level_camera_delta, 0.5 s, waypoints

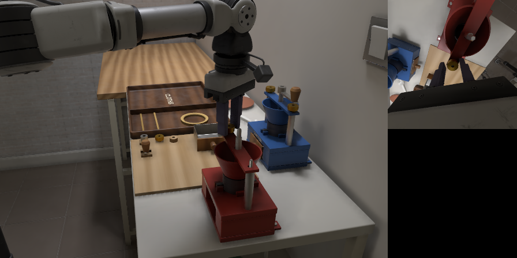R 71 305 641, 0 100 0, -66 0 -76, 34. Camera 1328, 0 44 90, 100 1 0

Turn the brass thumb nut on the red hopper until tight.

R500500500500374500500
